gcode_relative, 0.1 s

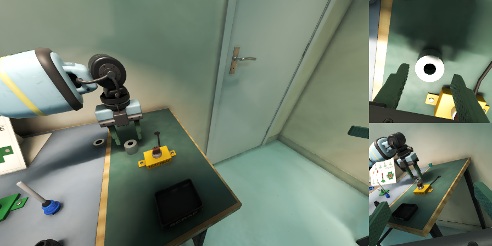R 401 -335 187, 57 82 -7, 80 -57 -19, 110. L 588 166 62, 1 1 -100, 39 -92 -1, 56. Base. Camera 267 -4 330, 83 -4 -56, -5 -100 0

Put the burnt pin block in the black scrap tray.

T2 G91 G1 X-8.1 Y-12.4 Z8.6 A1.6 B-3.5 C0.0 S49.9
